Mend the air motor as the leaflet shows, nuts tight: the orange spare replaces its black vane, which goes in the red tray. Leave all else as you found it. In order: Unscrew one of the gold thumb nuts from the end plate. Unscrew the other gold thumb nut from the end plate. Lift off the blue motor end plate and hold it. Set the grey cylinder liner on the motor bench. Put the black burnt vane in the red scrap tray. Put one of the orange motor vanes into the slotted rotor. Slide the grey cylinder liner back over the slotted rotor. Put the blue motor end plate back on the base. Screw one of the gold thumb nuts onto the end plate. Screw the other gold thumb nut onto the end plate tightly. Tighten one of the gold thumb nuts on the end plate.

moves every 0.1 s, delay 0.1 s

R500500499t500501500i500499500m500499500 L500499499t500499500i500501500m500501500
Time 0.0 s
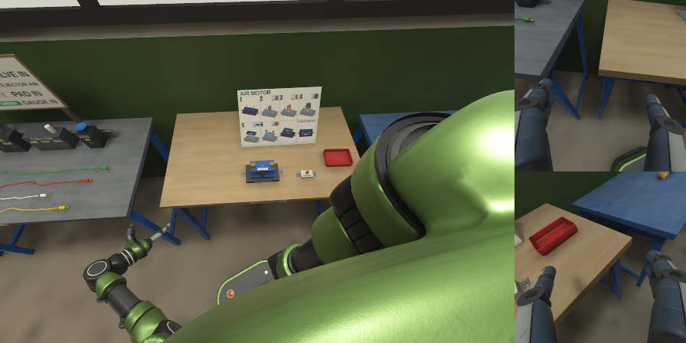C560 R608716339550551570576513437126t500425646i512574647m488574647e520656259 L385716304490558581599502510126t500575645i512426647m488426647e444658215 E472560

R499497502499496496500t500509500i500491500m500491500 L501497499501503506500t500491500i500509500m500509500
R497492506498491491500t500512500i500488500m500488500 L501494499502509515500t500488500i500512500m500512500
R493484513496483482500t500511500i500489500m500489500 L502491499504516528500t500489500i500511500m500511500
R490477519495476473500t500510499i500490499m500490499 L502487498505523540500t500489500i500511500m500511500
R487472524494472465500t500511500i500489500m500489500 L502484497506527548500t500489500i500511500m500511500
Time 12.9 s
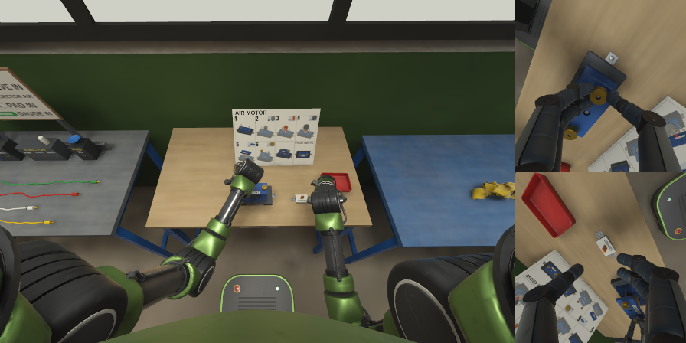C559 R557690339501595530453527416047t500467646i512532646m488532646e554657222 L483709356500600500449500586015t500516644i512483646m488484645e452656263 E500558

L499499499500483501500t500483493
L499499499500490500500t500481492i500515494m500514495
Lt500479490i500517493m500515494
Lt500484493i500513495m500511495
Lt500485494m500511496
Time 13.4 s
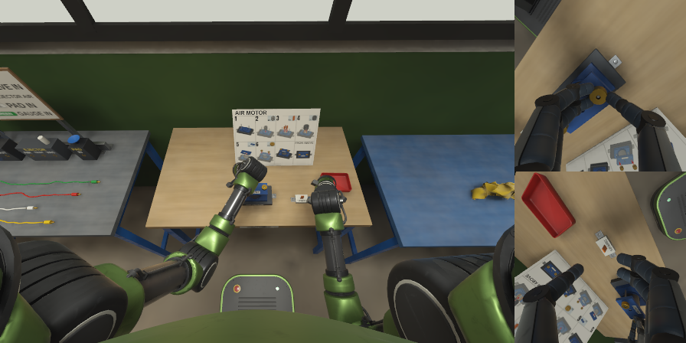C559 R557690339501595530453527416047t500467646i512532646m488532646e554657222 L483709356500600500433500575015t500516644i512483646m488484646e454655266 E500558

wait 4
L499499498
hold
hold
Lt500487495i500511496m500509497
Lt500496499i500504499m500503499
Lt500501500i500499500m500499500
Lt500502500i500498500m500498500
Lt500502500i500497500m500497500
Lm500498500
hold
Li500500499
L499499497i500501500
L499498487
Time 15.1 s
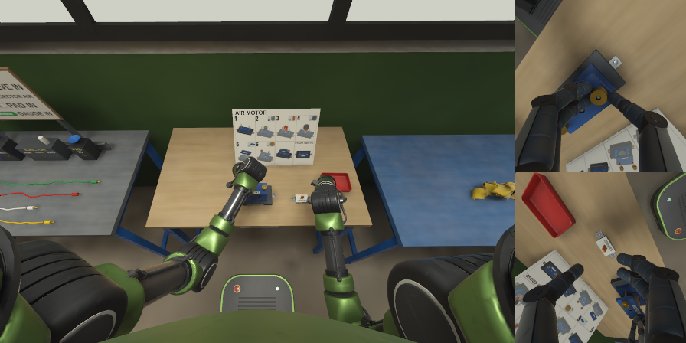C559 R557690339501595530453527416047t500467646i512532646m488532646e554657222 L483708355500600500433500575022t500520645i512480646m488480646e454655266 E500558

L500498475
L511498466
L523499466t500497499
L535499486t500494498
L537498511t500492497
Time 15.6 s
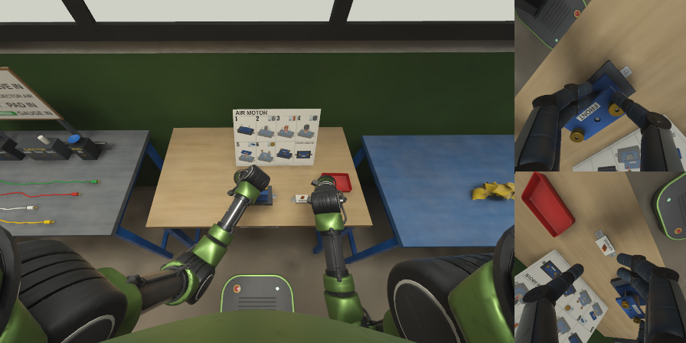C559 R558690339502595530453528416047t500467646i512532646m488532646e555657222 L487708346500600500433500574026t500523645i512480646m488480646e453657259 E500558

L517499528t500498499i500499500m500499500
L492499531t500502501
L475499519500500500500i500498500m500498500
L470499504t500503501
L473499487t500505502
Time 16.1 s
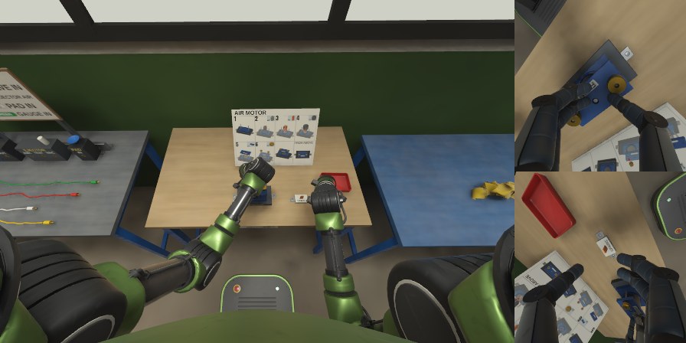C559 R557690339501595530453527416047t500467646i512532646m488532646e553657222 L488708354500600500434500575023t500519644i512479646m488479646e456654266 E500558

L480500474t500503501
L499501466
L518500467t500495499
L533500487t500494499
L536499512t500492498
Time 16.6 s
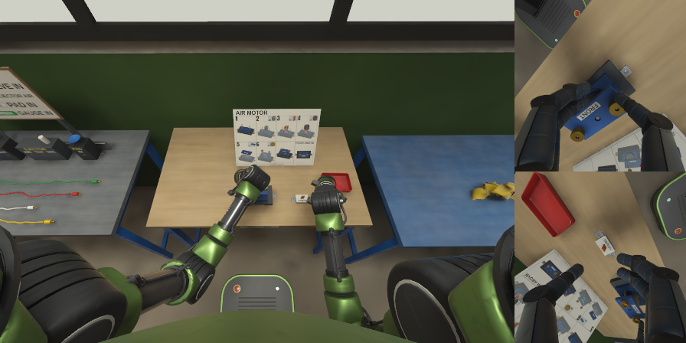C559 R558690339502595531453528416047t500467646i512532646m488532646e555657222 L487708346500600500433500574032t500527646i512478646m488478646e453657260 E500558

L518499529t500495499
L493500532
L476500519t500501500
L470499503
L473499486t500504501
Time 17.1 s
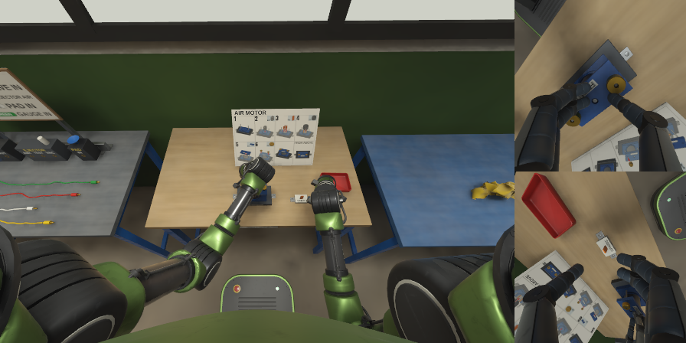C559 R557690339501595530453527416047t500467646i512532646m488532646e553657222 L488708355500600500434500575024t500519645i512478646m488478646e456654266 E500558

L480500473t500503501
L499500465
L519500467t500496499
L533499488t500494499
L536499512t500492498
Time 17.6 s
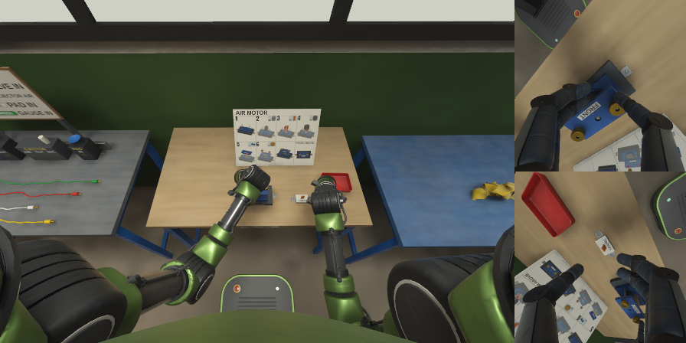C559 R558690339502595531453528416047t500467646i512532646m488532646e555657222 L487708346500600500433500575032t500527646i512478646m488478646e453657260 E500558

L518499530
L493500531
L476500519t500501500
L470499503t500503501m500500501
L473499486
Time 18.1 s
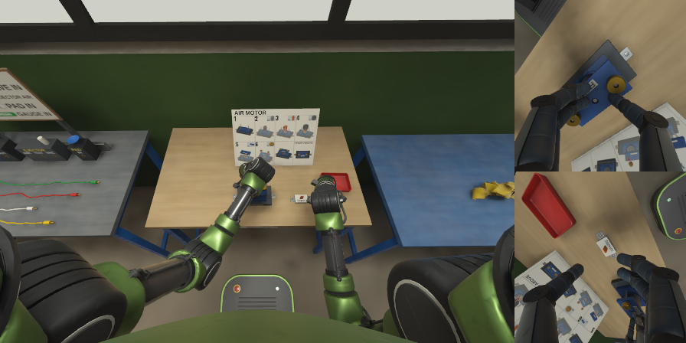C559 R557690339501595530453527416047t500467646i512532646m488532646e553657222 L488708354500600500434500575024t500520644i512478646m488478646e456654266 E500558

L480499473t500503501
L499500466
L519500467t500496499
L533500487t500494499
L536499511t500492499
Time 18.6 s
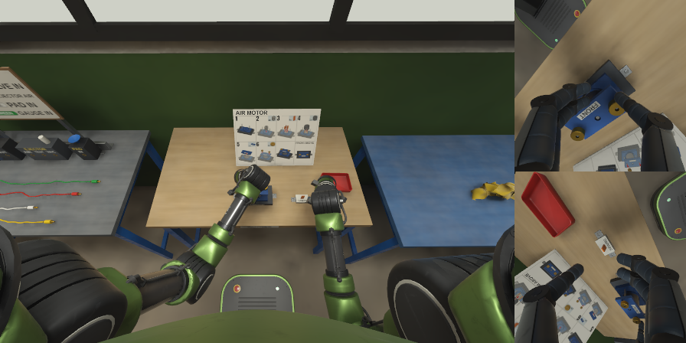C559 R558690339502595531453528416047t500467646i512532646m488532646e555657222 L486708346500600500433500574032t500528646i512478646m488478647e453657260 E500558

L518499529
L494500532t500498500
L476500519t500501500
L470499504t500503500
L473499486t500505501
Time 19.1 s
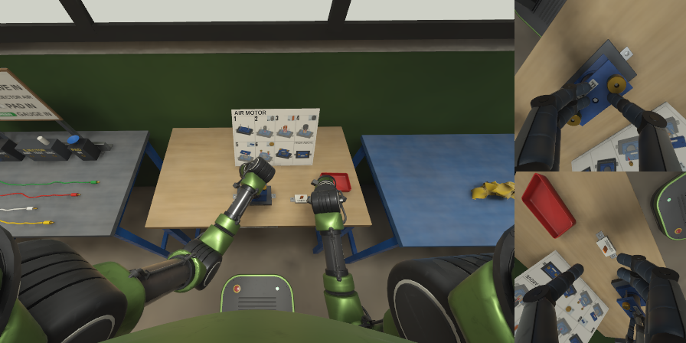C559 R557690339501595530453527416047t500467646i512532646m488532646e553657222 L488708354500600500434500575023t500519645i512478646m488478647e456654266 E500558

L480499473t500504500
L499500465
L518500467t500496499
L533500487t500493499
L536499512t500491499
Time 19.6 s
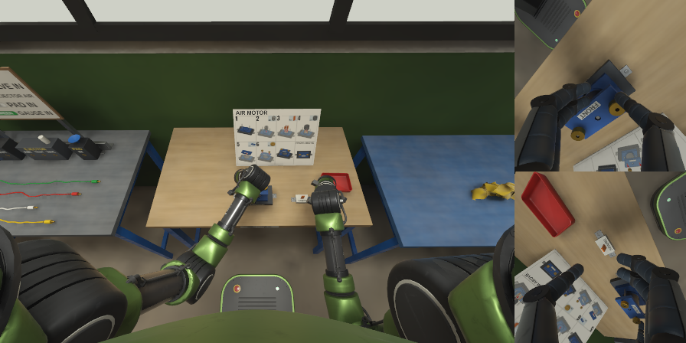C559 R558690339502595531453528416047t500467646i512532646m488532646e555657222 L486708346500600500433500574033t500528646i512478646m488478647e453657260 E500558

L519499529
L493500532
L476500519t500501500
L470498505t500503501
L477498495t500504501
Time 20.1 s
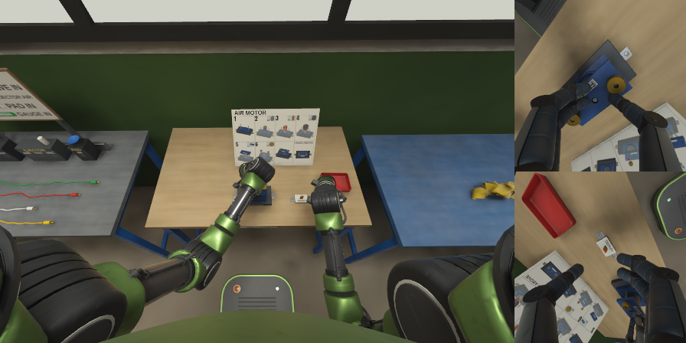C559 R557690339501595530453527416047t500467646i512532646m488532646e553657222 L488707355500600500433500575024t500520645i512478646m488478647e456654266 E500558

Lt500503500
hold
hold
Lt500497500
hold
